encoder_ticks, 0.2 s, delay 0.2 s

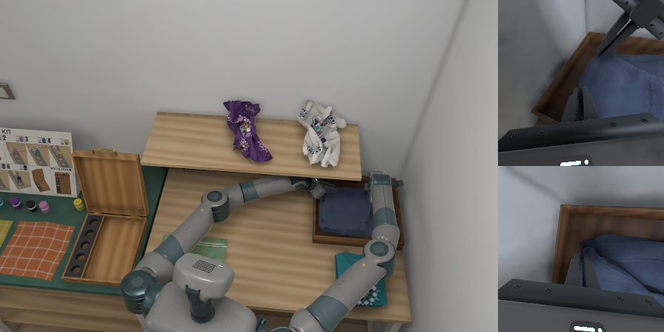R joints 95 31 -105 48 -82 53 -91, 919 -354 57, 50 9 -86, -82 -27 -50, 7. L joints 83 -5 -85 46 74 -40 10, 877 -203 55, 54 -53 -65, -70 -72 1, 9. Torso joints 552. Base. Camera -366 -332 1637, 59 25 -76, 38 -93 -1
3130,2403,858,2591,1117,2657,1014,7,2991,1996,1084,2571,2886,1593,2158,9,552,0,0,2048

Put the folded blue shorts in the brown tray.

3111,2363,863,2513,1131,2680,972,6,2987,1965,1092,2499,2915,1572,2102,5,552,0,0,2048
